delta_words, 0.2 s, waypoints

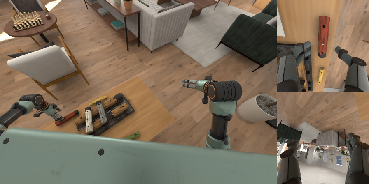R 334 468 334, 19 72 66, -98 16 11, 126, tips 0 -75 146, 12 74 147, -12 74 147. L -567 741 240, 0 100 0, -60 0 80, 64, tips 0 41 146, 12 -39 146, -12 -39 146. Base. Camera 847, 1 86 50, 100 -1 0

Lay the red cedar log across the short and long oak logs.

R right 0m500500500 L right 1 down 4 away 1 close 6t500496500i500504500m500504501 B500500500
